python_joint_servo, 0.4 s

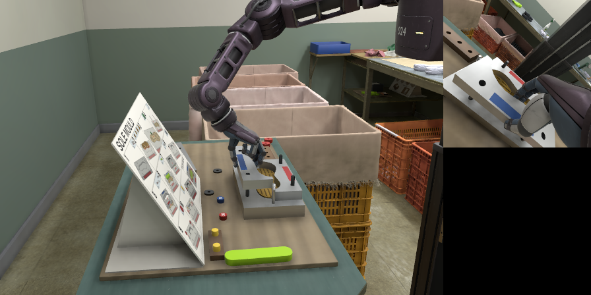R joints 79 22 -126 64 123 -79 -146, 428 -158 100, 0 -3 -100, -100 4 0, 33, tips 11 17 104, 19 61 105, 4 64 105, -9 36 47, -18 35 43. Torso joints 809. Base. Camera 607 784 483, -12 -93 -34, -99 13 -2
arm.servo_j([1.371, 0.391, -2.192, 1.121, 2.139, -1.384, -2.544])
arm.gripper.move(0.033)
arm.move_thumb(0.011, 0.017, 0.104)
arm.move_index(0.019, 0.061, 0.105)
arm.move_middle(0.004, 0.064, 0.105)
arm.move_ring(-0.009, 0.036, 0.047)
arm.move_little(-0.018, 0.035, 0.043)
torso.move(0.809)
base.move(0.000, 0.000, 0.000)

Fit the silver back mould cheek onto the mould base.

arm.servo_j([1.343, 0.380, -2.185, 1.080, 2.136, -1.382, -2.558])
arm.gripper.move(0.018)
arm.move_thumb(0.016, 0.055, 0.088)
arm.move_index(0.017, 0.040, 0.099)
arm.move_middle(0.004, 0.044, 0.098)
arm.move_ring(-0.009, 0.035, 0.047)
arm.move_little(-0.018, 0.034, 0.044)
